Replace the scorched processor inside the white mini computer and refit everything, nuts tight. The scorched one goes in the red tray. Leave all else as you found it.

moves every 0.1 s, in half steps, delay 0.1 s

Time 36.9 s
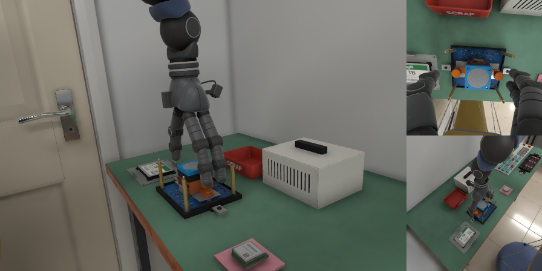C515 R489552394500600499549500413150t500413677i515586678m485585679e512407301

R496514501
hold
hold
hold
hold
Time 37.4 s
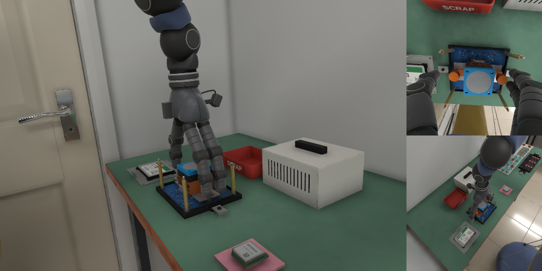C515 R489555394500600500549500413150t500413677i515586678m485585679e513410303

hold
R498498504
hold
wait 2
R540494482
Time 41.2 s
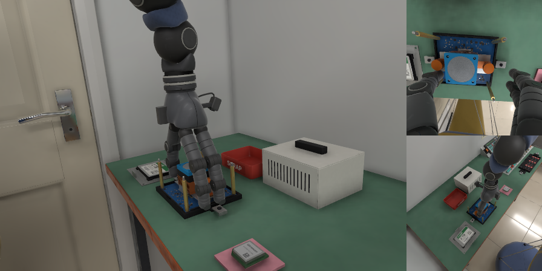C515 R488555386500600501549501413142t500421679i515586678m485585679e514409297

R576492488t500492497
R540494464
R491500471
R473502489
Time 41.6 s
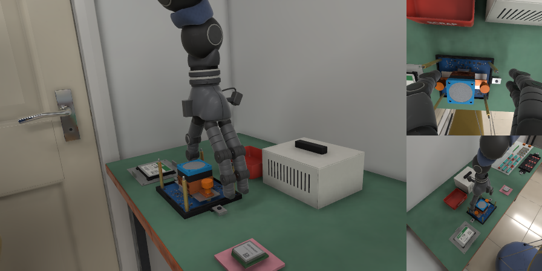C515 R499555388499600500549500413149t500414677i515586678m485585679e515410295

R472502498
R471502493
R473502489
R477502485t500508503
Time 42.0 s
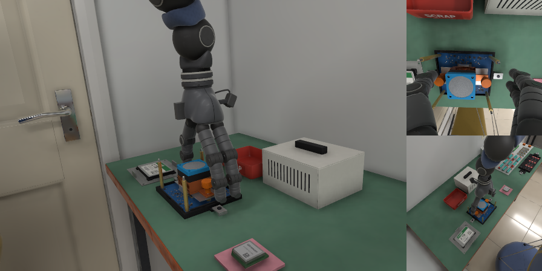C515 R495555388500600501547501411152t500407674i515586678m485585679e515410295

R483502486t500511505
R487502485t500514506
R489502483t500515506
R479502481t500517506e496494498
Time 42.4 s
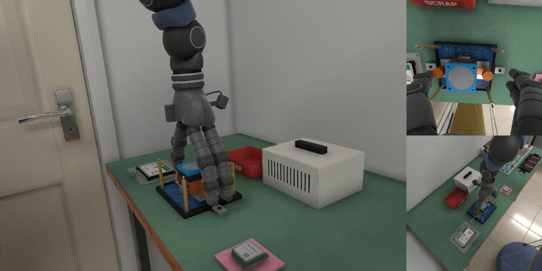C515 R491555385500600501549501413152t500405674i515586678m485585679e515410294

R473500489t500517506
R487496537t500512503
R503494581t500497499
R506496566t500492497
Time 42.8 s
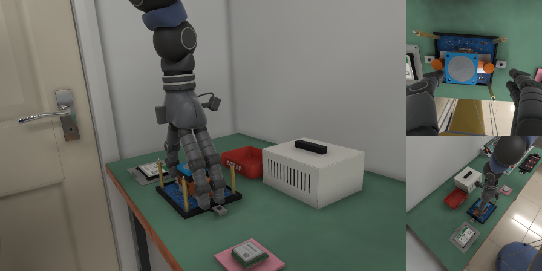C515 R488555386500600501549501413141t500422680i515586678m485585679e514409297

R501498523t500491497
hold
hold
hold
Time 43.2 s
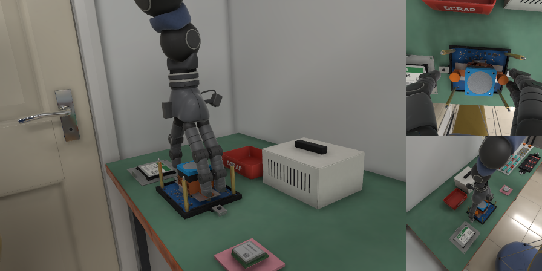C515 R489555394500600500549500413149t500414677i515586678m485585679e514410303

hold
R498500504
hold
R497498503
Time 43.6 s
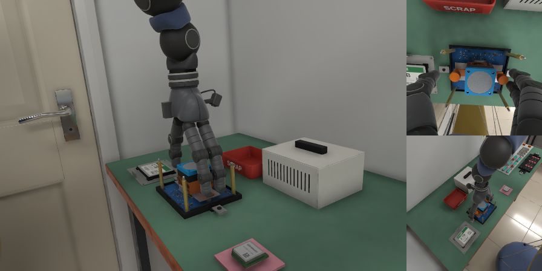C515 R489555394500600500549500413150t500413677i515586678m485585679e514410303

hold
hold
hold
R541494481e507500471
R577492464e513500444
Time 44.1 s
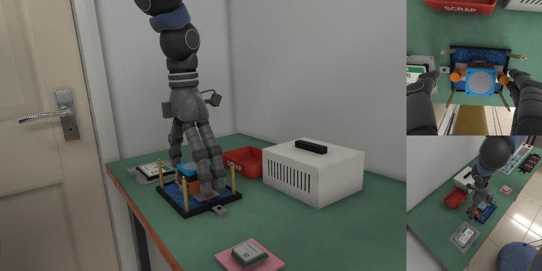C515 R490555394500600500550500413150t500413677i515586678m485585679e514410303

R543494464
R491500476
R472502492
R473502496
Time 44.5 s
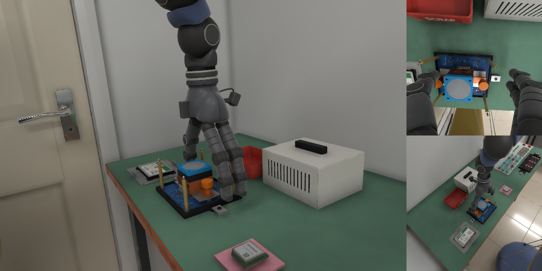C515 R497555388500600501548501412151t500412676i515586678m485585679e515409294

R474502493
R475502489t500505502
R478504487t500508503
R483502486t500511504
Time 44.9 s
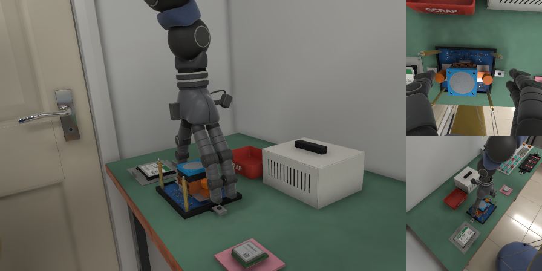C515 R493555387500600501548501412152t500405673i515586678m485585679e515409295

R487502485t500514505
R487502485t500515506
R480502483t500516506
R474500491t500515505e494494508
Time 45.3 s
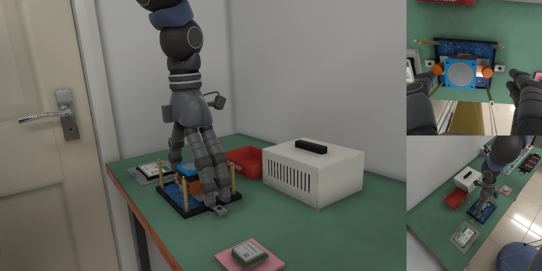C515 R489556384500600501549501413152t500410676i515586678m485585679e515409294

R487496537t500510503e489498540
R510494578t500497499e492508562
R550492547t500492498e504510520
R575490490t500492497e515506464
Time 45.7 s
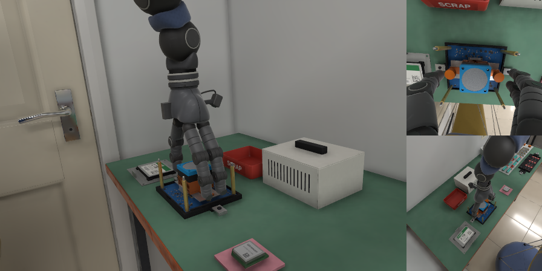C515 R490555393500600500549500413144t500419679i515586678m485585679e513409301

R541494465
R488500473t500498499
R470502492
R470502502
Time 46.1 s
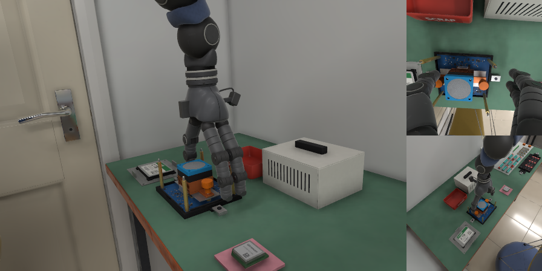C515 R497555388500600501548501412151t500412676i515586678m485585679e515409295

R472502498
R478500492
R481502490t500505502
R484502487t500507503
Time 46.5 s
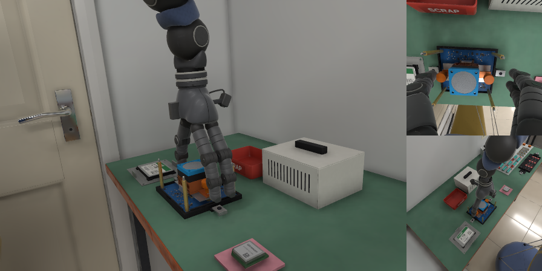C515 R492555388500600501548500412152t500408675i515586678m485585679e515409296

R487502485t500509503
R489500483t500511504
R480500480t500512504
R473500486t500512504e494496502
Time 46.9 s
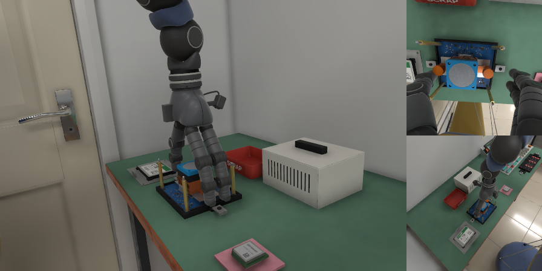C515 R490555385500600501549501413152t500409675i515586678m485585679e515409294

R487498534e491500536
R509494576t500498500e493508560
R550492547t500495499e504510520
R576492491t500495498e515506464
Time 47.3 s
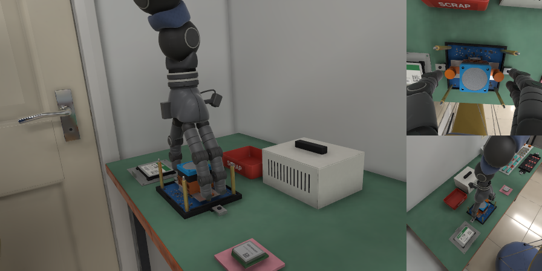C515 R490555393500600500549500413146t500417678i515586678m485585679e513409301

R541494465
R490498472t500498499
R470502492
R470502502
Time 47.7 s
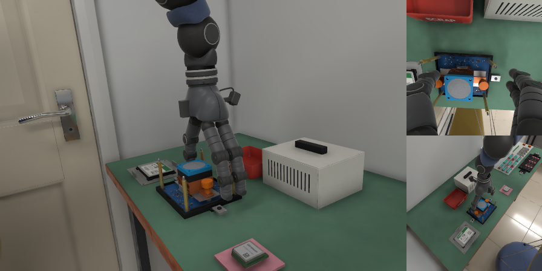C515 R497554388500600501548501412151t500412676i515586678m485585679e515409295

R473502499
R476502494t500504502
R480502488t500505502
R483502486t500507503
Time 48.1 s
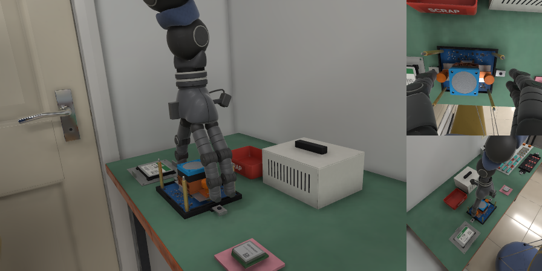C515 R492555388500600501548500412152t500408675i515586678m485585679e515409296

R487502485t500509503
R490500485t500509503
R482500481
R473500489t500508502
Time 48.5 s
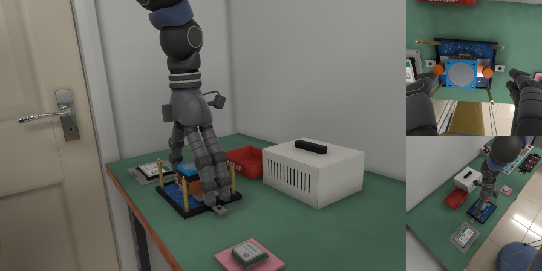C515 R490555384500600501550501413151t500412676i515586678m485585679e515409294

R487498537t500503501e491500539
R504496580t500497499e488506567
R507496565
R501498523t500496499
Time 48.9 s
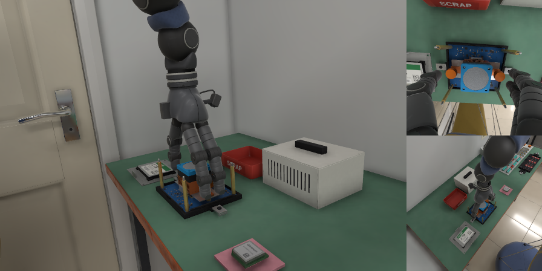C515 R488555394500600500549500413147t500416678i515586678m485585679e513409302

hold
hold
hold
hold
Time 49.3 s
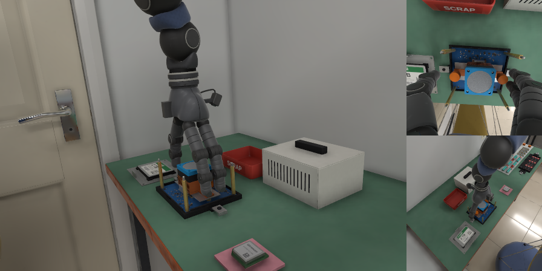C515 R489555394500600500549500413150t500413677i515586678m485585679e513409303

R541494484
R575490466
R541496465
R491502476e501498486
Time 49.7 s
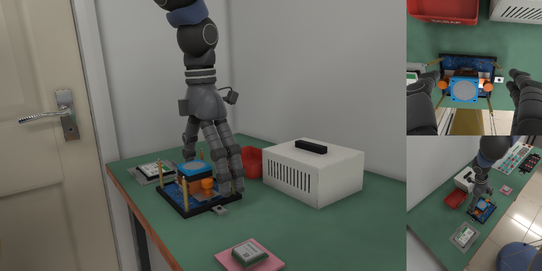C515 R498554389500600500549500413150t500413677i515586678m485585679e515409297

R471502493
R473500502
R477502498
R482500494t500504501
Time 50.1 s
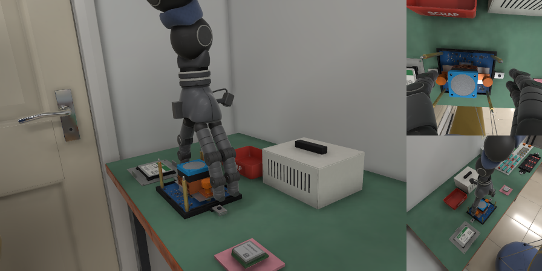C515 R494555388500600500549500413152t500410676i515586678m485585679e514409296

R482500491t500505502
R484502487t500507502
R488500486t500507502
R492500484t500508502
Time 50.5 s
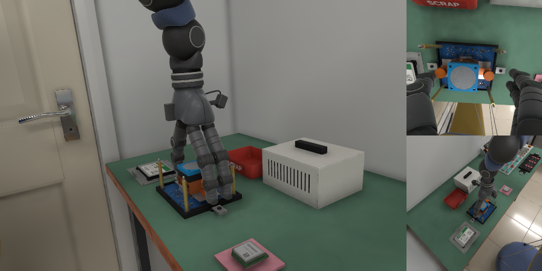C515 R491555386500600500549501413152t500410676i515586678m485585679e514409295

R483502483
R474500491t500506502
R487498537t500502501e492500538
R503494578t500498500e488504567
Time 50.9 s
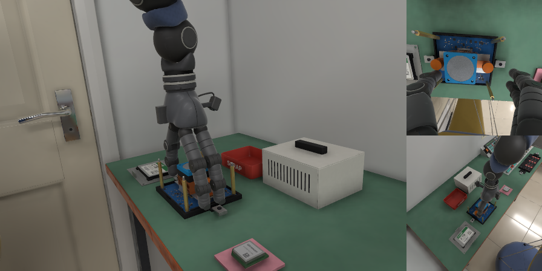C515 R487555384500600500549500413146t500417678i515586678m485585679e514408294

R506496563t500496499
R502498522
hold
R497496497
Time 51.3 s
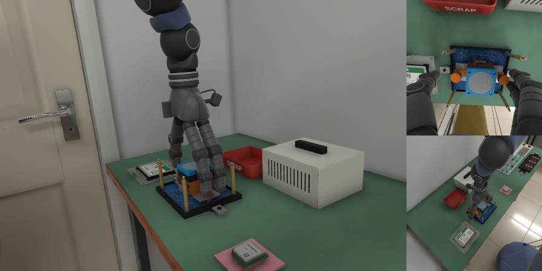C515 R489555394500600500549500413150t500414677i515586678m485585679e512409304

R496498501
hold
R497486503t500509500i500492500m500493500
R497464500t500512500i500489500m500489500
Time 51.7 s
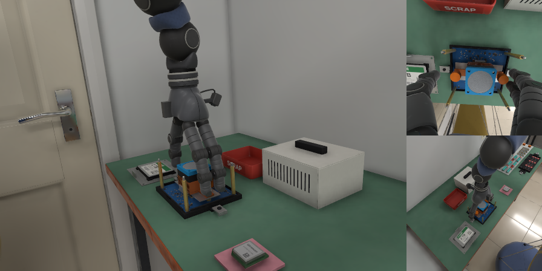C515 R488555394500600500549500413149t500414677i515585678m485585679e513409303

R497440500t500511500i500489500m500490500
R498416501t500507499i500490499m500490499e470460465
R498408501t500505499i500489499m500490499e464456463
R497410503t500504500i500489500m500490500e465462464
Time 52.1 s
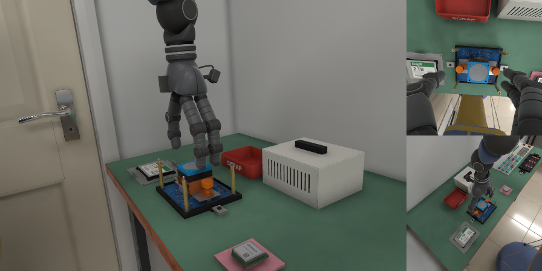C515 R489540394500600500549500413121t500427677i515570678m485571678e508402298

R497428505500520500500t500506500i500488500m500488500e479476475
R495458509498554501500t500508500i500487500m500488500e499496493
R493478514498580501500t500509500i500488500m500489500e512512505
R492490515498590501500t500509500i500488500m500488500e517520511
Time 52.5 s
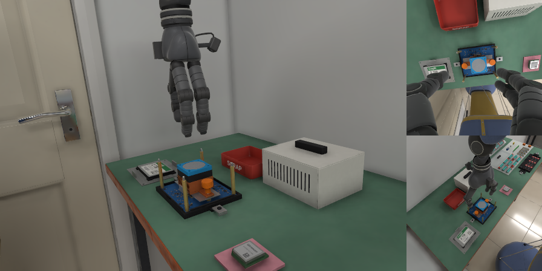C515 R488527395500600500524500403099t500435676i515555678m485557678e503397292

R490494516500592500500t500508500i500488500m500488500e519520513
R490498516499592498500t500509500i500488500m500488500
R490498516499592498500t500509500i500488500m500488500
R490498516500592500500t500510500i500488500m500488500e520524515
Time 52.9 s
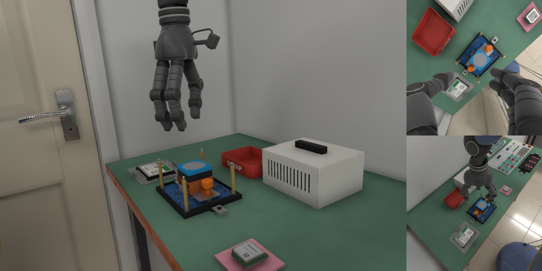C515 R486526399500600500454500411074t500445676i515541678m485543678e507401295

R490498516500592500500t500512500i500488500m500488500e519522513
R490498516500594500500t500512500i500488500m500488500e520524517
R490508516500580500500t500512500i500494500m500489500e521526519
R492524515500556500500t500512500i500495500m500494500e519528523
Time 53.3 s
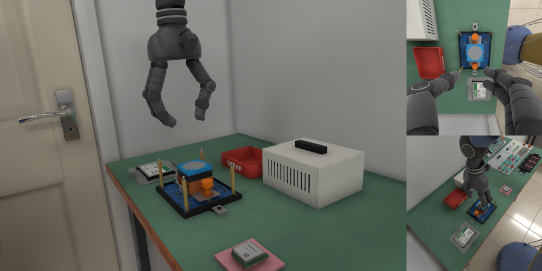C515 R485526402500600500407500463046t500459677i515527678m485529678e511405298

R493548511500532500500t500512500i500496500m500496500
R495574504t500511500m500498500
R497588503500502500500t500508498i500492498m500491498
R497586503t500502500i500499500m500499500e528548531
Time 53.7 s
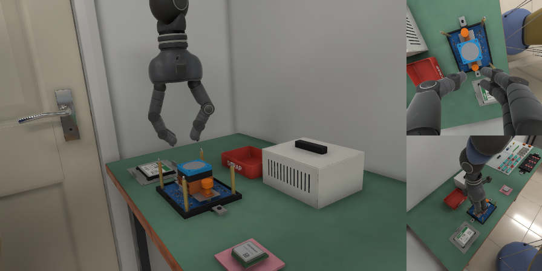C515 R484539404500600500401500483027t500473677i515523678m485523678e516413304

R497570500t500508498i500494498m500494498
R496548498t500501501i500503501m500503501
R497528500t500500501
R497514500m500504501
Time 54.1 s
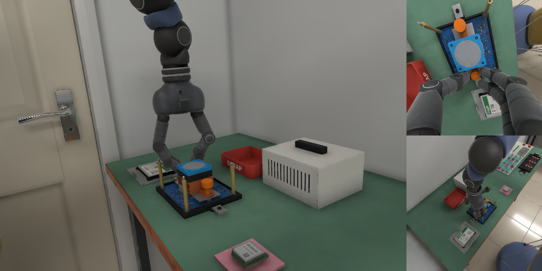C515 R484554404500600500401499483019t500478676i515520677m485520678e521422310

hold
R497502503i500503501
Ri500504501
hold
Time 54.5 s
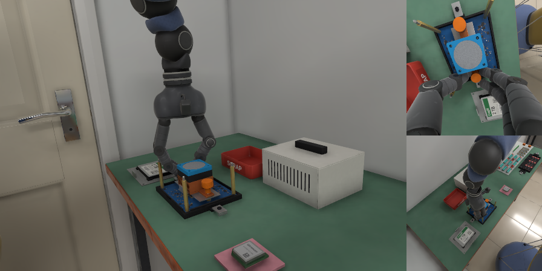C515 R484555404499600500402499483022t500477677i515520678m485523678e522423310

R496498501i500504501
Rt500505500i500496500m500495500
hold
Rt500505500i500495500m500495500
Rt500505500i500495500m500495500
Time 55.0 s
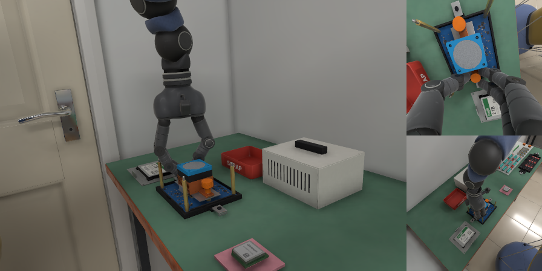C515 R484555404499600500402499483015t500480677i515518678m485519678e522424310

Rt500500499i500501500m500495500
Ri500501500m500495500
Rt500501499i500498499m500499499
Rt500509498i500493498m500496498
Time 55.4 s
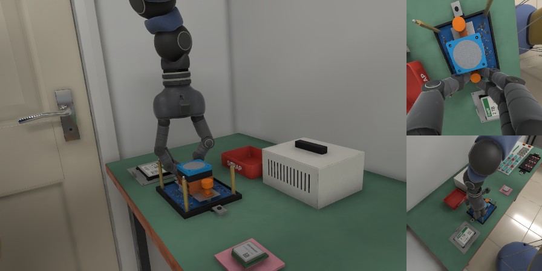C515 R484555404500600500401500483013t500480676i515518678m485514679e522423310

Rt500513496i500490497m500493497
Rt500514495i500489496m500491496
Rt500513495i500488496m500490496
hold
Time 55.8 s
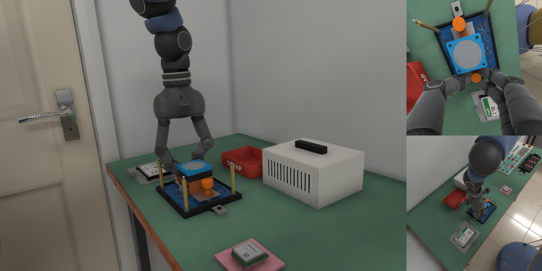C515 R484555404500600500401500483009t500484676i515517678m485514677e522423310

Rt500513494i500487495
Rt500514494
hold
Ri500486494m500490496
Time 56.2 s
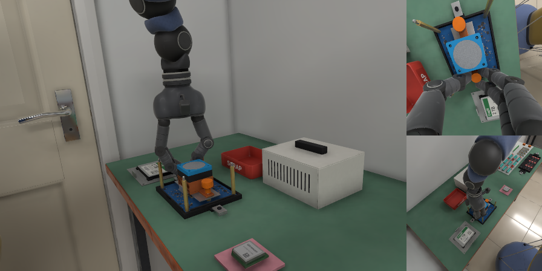C515 R484555404500600500401500483008t500484676i515517678m485513677e522423310

Rt500514494
R496498498t500515494
Ri500485494
Rt500516493m500489496
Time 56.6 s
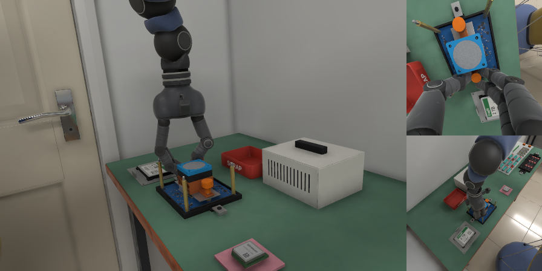C515 R484555403500600500401500483008t500484676i515516678m485513677e522423310

Rt500518492i500484493m500488495
hold
R497496500500498500500
R497494500500490500500
R497494500499482498500
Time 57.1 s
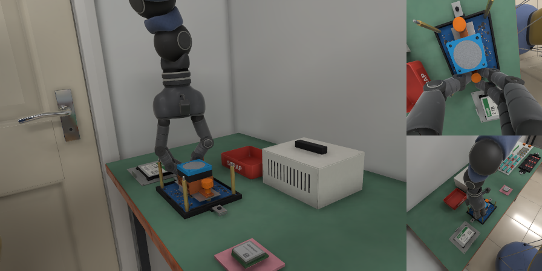C515 R484555404500600501402500481008t500484676i515516678m485512677e522423310

R497494500499482498500
R497492500500486500500
R497492500
R497488500e494492500
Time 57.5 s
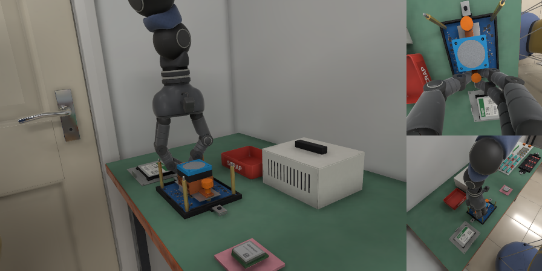C515 R484554403500600501405500470008t500484676i515516678m485512677e521422310

R497472500e489482493
R496456501
R498442501
R502436499
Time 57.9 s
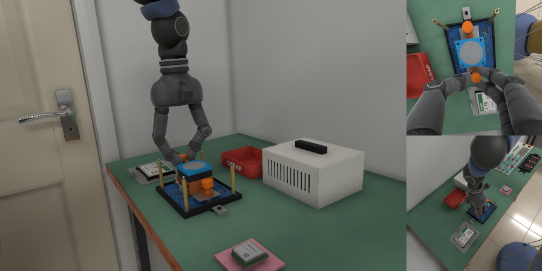C515 R484547403500600500405500470008t500484676i515516678m485512677e519418308

R506456476
R517482452e503490445
R529496429e512496427
R533498415e519504414
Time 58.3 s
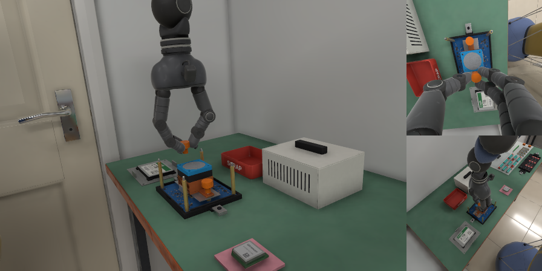C515 R487539396500600501405500470008t500484676i515516678m485512677e518413298

R535500411e517506408
R533506412497502500500e514510410
R532512413e515516412
R531524419e519522419
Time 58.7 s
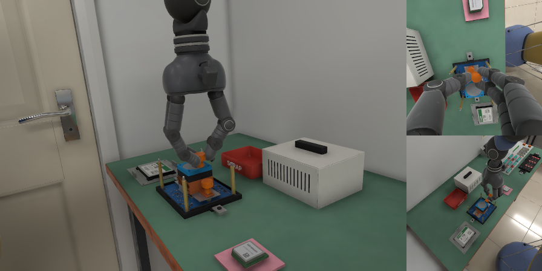C515 R496541376500600501404500470008t500484676i515516678m485512677e521414278

R529546432500502500500e522532440
R520564449
R508568472i500483493m500490496
R501562492
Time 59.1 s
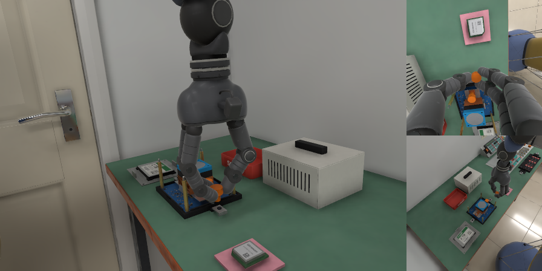C515 R502552362499600501404500471008t500484676i515516678m485512677e526421264

R496544501
R496526501499500498500e509514514
R497512500
R497506500
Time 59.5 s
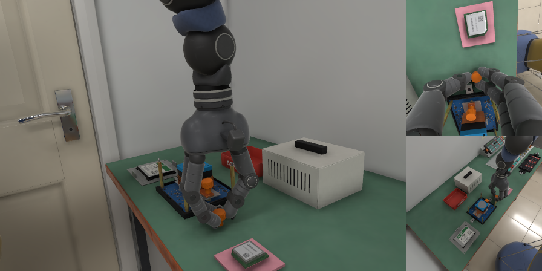C515 R502561361500600500404500471008t500484676i515516678m485512677e530427267

hold
hold
R497500503t500513495i500487495m500492497
Rt500504498i500495498m500497499
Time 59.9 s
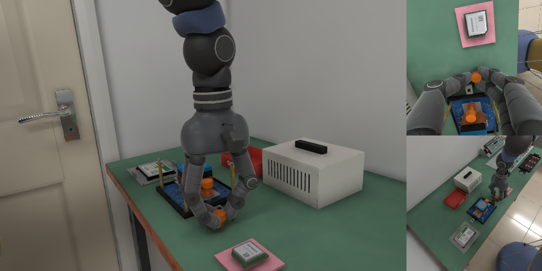C515 R502561361500600500404500471008t500484676i515516678m485512677e530427267

Rt500499500i500501500m500501500
Rt500498500i500502500m500502500
Rt500497500i500503500m500504500
R497496500t500496500i500504500m500505500
R497482500t500495500i500505500m500508501
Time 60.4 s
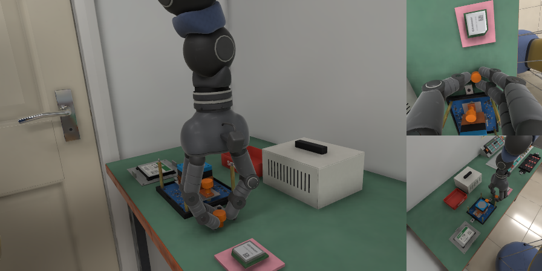C515 R502562361500600500404500471013t500481676i515519678m485514677e530427267

R497464503m500507501
R497438505500496500500i500501500m500504501e476468481
R495416509500488500500e466452479
R492404522500478500500e463450490
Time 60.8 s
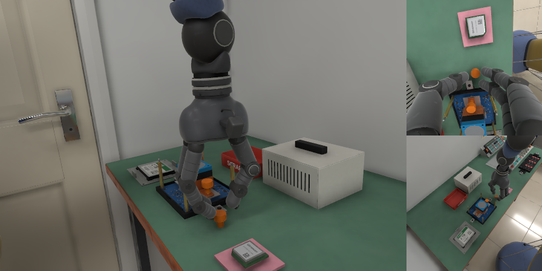C515 R502554362500600500405500470023t500477676i515523678m485522678e527423265

R491406536500468500500e463450505
R487412550498464501500
R483420558498464501500
R483436561500470500500
